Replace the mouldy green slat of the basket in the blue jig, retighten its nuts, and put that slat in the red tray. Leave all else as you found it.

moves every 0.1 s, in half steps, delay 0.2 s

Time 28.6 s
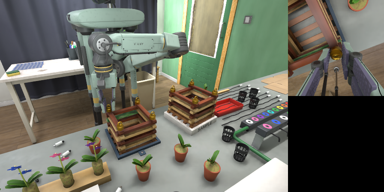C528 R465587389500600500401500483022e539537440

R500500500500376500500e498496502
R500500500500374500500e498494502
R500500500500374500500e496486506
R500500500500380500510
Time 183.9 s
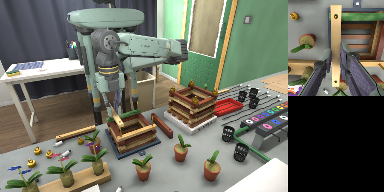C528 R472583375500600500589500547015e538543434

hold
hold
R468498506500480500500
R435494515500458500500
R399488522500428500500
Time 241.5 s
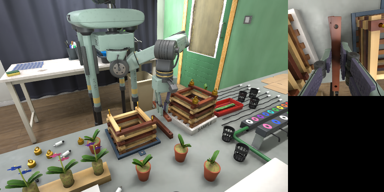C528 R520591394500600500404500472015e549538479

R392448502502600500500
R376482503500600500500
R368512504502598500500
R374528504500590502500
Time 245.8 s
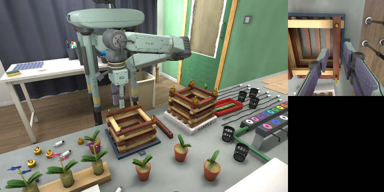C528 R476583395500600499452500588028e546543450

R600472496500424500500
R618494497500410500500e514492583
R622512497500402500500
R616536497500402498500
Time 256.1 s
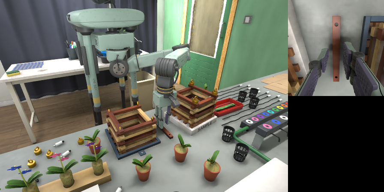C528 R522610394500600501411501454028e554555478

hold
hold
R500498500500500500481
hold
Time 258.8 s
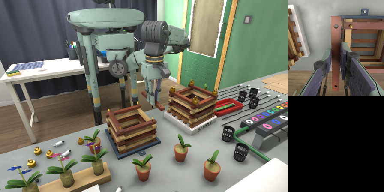C528 R509578389500600500412500453015e548537468

R494522496
R498512500
hold
hold
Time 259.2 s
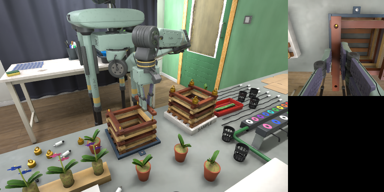C528 R503583387500600500412500453015e547537464

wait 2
R500502500
R500508500
R500512500
R502512500
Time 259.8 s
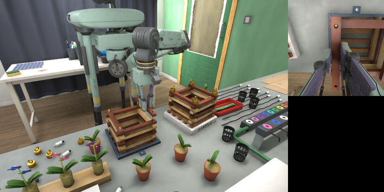C528 R503583387500600500412500453015e547537464

R500510500
R500510500
R500512500
R500512500
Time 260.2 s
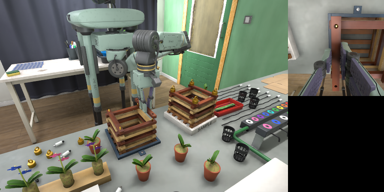C528 R503586387500600500412500453015e548538464

R500512500
R500510500
R500512500
R500512500
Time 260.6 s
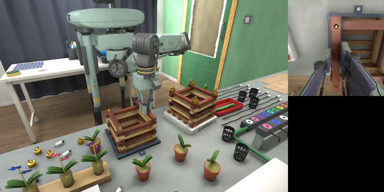C528 R503588387500600500412500453015e548539464

R500510500500500500513
hold
hold
hold
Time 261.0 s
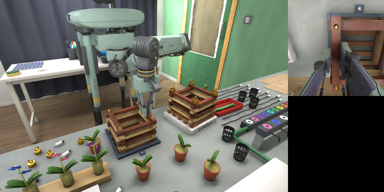C528 R503590387500600500412500453015e548540464

hold
hold
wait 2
R500468500
R498440498500498500508
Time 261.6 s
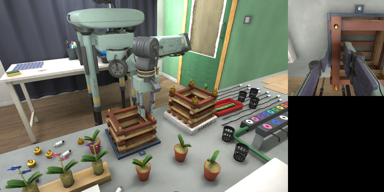C528 R503590387500600500412500453028e548540464

R483432493500496500500
R461448485502494500500
R430468473502494500500e474472442
R403482461500494500500e473496410
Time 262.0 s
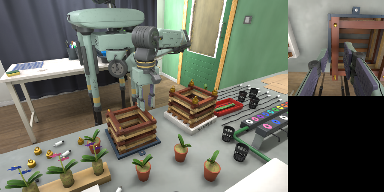C528 R502581386500600500412500452032e546536463

R386496454500494500500e466502396
R386508454500494500500e462510395
R384514457500494500500e454514393
R386516456498494500500e444508402
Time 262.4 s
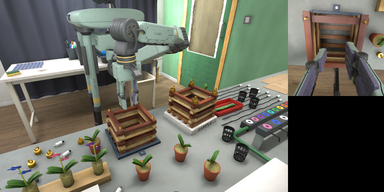C528 R484577379500600500414500448036e540533447

R388520456498494500500
R386520454498494502500e431510409
R386522454500494502500e429526407
R388526456500494502500e421524414
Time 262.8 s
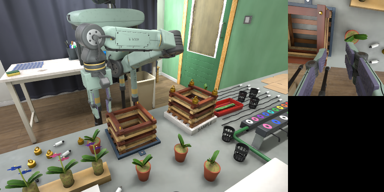C528 R460580370501600500417501445036e529534427

R384528455498494500500e412512424
R384530455498494500500
R390532456498494500500
R390536456498494502500
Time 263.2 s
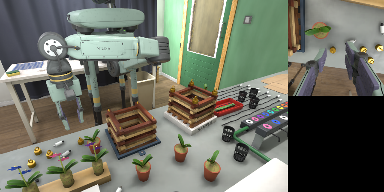C528 R437585361500600501419501441036e512537409

R392542456498494502500
R399550460498494502500
R421558468
R446562476498496500500
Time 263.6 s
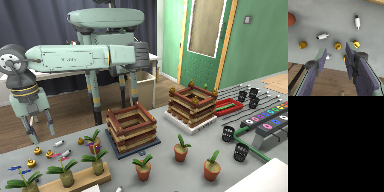C528 R414592352500600501422501438036e492540397

R475550486
R492532495
R500516500
hold
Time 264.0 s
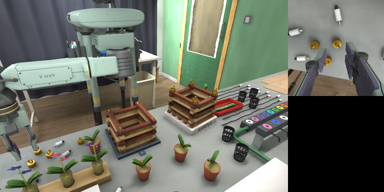C528 R402603347501600501424501435036e480546392

hold
hold
R502528498
R502554498
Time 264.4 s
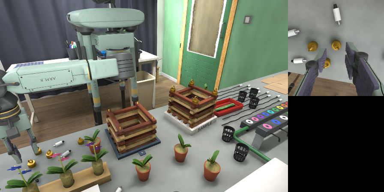C528 R402605347500600500424500436036e480547392

R502560498
R500544500500500502500
R500522502
R500508500
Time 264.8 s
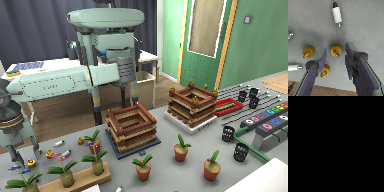C528 R402612347500600500424501436036e481550391

hold
R500500500500500500480
hold
hold
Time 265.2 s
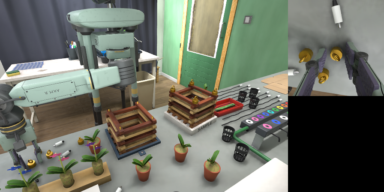C528 R402616347500600500424500436036e481552391

hold
hold
hold
hold
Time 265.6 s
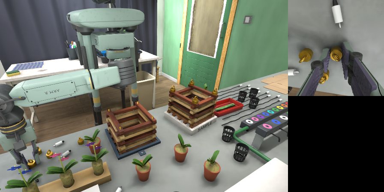C528 R402616347500600500424500436022e481552391

hold
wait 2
R500460500500492500500
R504420500500482500500
R518394503500472500500
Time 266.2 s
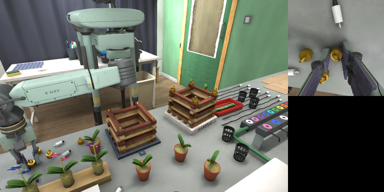C528 R402616347500600501424500435022e481552391

R541398507500464500500
R569406511500458500500e552452530
R589418515500458500500
R604432518502458498500e579470540
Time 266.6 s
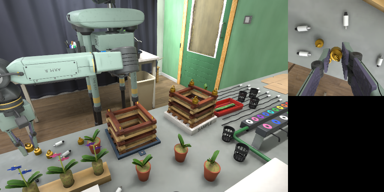C528 R408596348499600500439499420022e484542394

R612440520502458498500e583488540
R616446519502458500500e586494544
R618454519502460500500e580484554
R620456521502458500500e577474562
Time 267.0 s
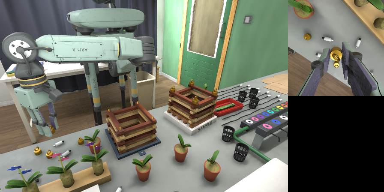C528 R429582352500600499465499406022e500536402

R622460521502458498500e571476567
R620464519502460498500e565480567
R622470519502460500500e563486569
R618480519502458500500e559492568
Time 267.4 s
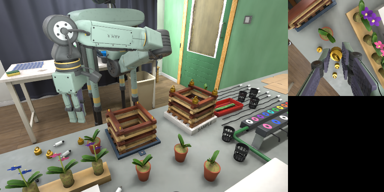C528 R453573356500600499494499400022e516532415

R606496520502460500500
R579516514500466498500
R547530508500476498500
R520530502
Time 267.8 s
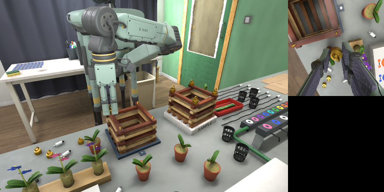C528 R476570360499600500523500403022e528530429

R506516500500496500500
hold
hold
hold
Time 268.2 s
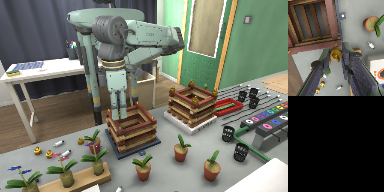C528 R480575360500600500530500405022e532531432

R500524502
R500544502
R500550500
R500542500
R500530500
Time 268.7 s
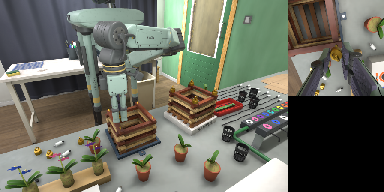C528 R480579361500600500530500405022e533533433

R500520500
R500512500
R500508500
R500504500
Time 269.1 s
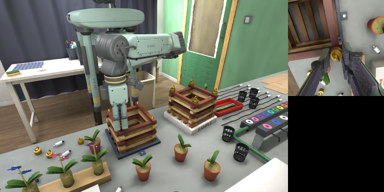C528 R480586361500600500530500405022e534536432

hold
hold
R500502500500546500500
R500502500500594500500e509538487
R500502500500616500500
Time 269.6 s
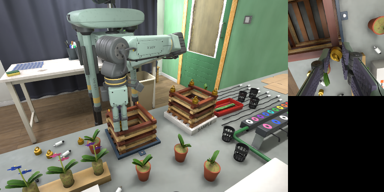C528 R480587361500600500530500405022e534536432

R500502500500620500500
R500502498500620500500
R500502498500622500500e503520492
R500502498500620500500e502506498
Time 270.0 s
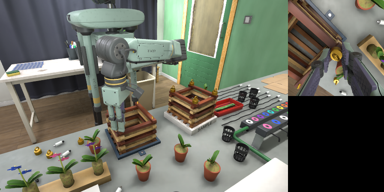C528 R480587361500600500460500408022e536543430

R500502500500622500500
R500502500500618500500e500498502
R500502498500620500500
R500502500500618500500e500500500
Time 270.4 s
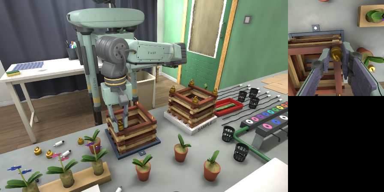C528 R480587360500600500405500470022e536546428

R500502500500620500500e500498502
R500502500500622500500
R500502500500620500500e500498502
R500502500500620500500e500498500
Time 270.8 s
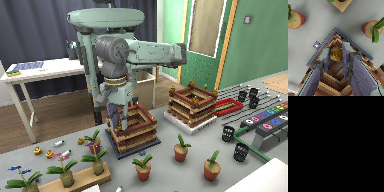C528 R480587360500600500409500541022e536546428

R500502500500618500500e500502498
R500502500500620500500e500500500
R500502500500620500500
R500502500500620500500e500498502
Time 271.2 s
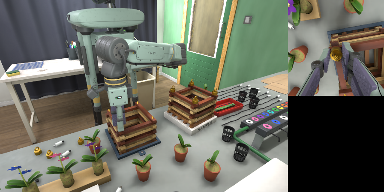C528 R480587360500600500481500598022e536546428

R500502500500622500500e500498502
R500502500500620500500
R500502500500618500500e500496502
R500502500500622500500
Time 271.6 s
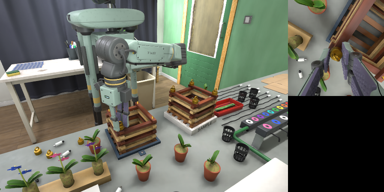C528 R480587361500600500561500579022e536546428

R500502500500620500500e500496502
R500502500500620500500e500500500
R500502500500612500510
R500502500500574500500
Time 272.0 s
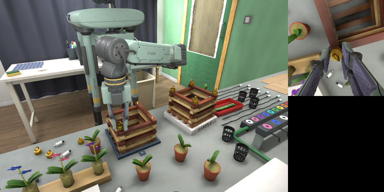C528 R480587361500600500600500508022e536546428

hold
R500498500500506500500
R500498500
hold
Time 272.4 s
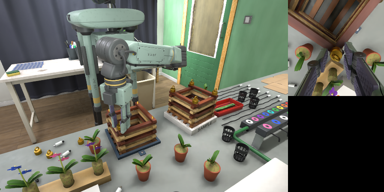C528 R480587361500600500590500456032e536548428

hold
R500500500500450500500
R500498500500402500500
R500498500500378500500e495458516
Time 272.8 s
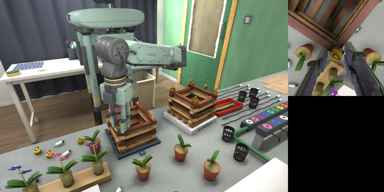C528 R480587361500600500589500455032e536548428

R500498500500376500500
R500500498500374500500
R500500498500376500500
R502500500500378500500e498490504
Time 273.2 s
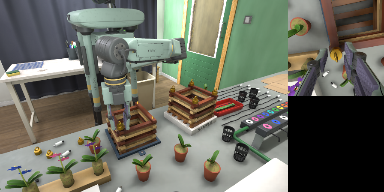C528 R480587361500600500592500540032e535541430

R502500500500376500500e500498502
R500500500500376500500e502508498
R500500500500376500500
R500500500500376500500e502502500
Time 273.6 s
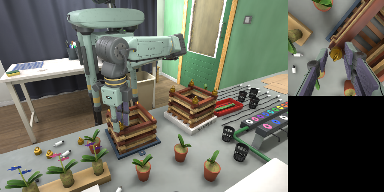C528 R480587360500600500529500596032e534537432

R502500500500376500500e500496502
R500500500500376500500e502508498
R500500502500376500500e498498500
R498500500500376500500e502506498
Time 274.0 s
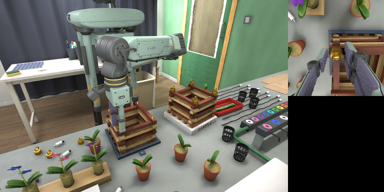C528 R480587360500600500445500584032e534537432

R500500500500376500500e500496502
R500500500500378500500e502506498
R502500502500378500500e500496504
R500500500500374500500e502506498
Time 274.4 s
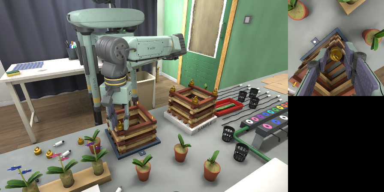C528 R480587360500600500401500512032e534537432

R500500500502376500500e498496500
R498500500502374500500e500506496
R500500500500376500500e498496502
R500500500500374500500e502508498
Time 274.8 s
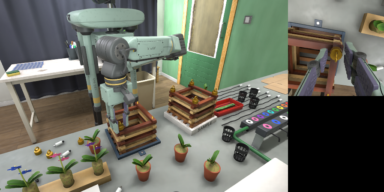C528 R480587360500600500427500432032e535537432

R500500500500376500500
R498500500500376500500e494478506
R500500500500382500486e495476508
R500500500500424500500
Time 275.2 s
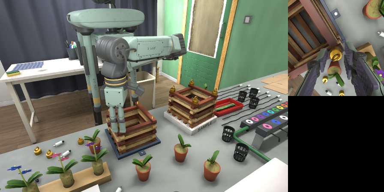C528 R480587360500600500506500400032e534537432

R500500500500478500500e500504498
R500500500500544500500
R500500500500594500500
R500500500500620500500
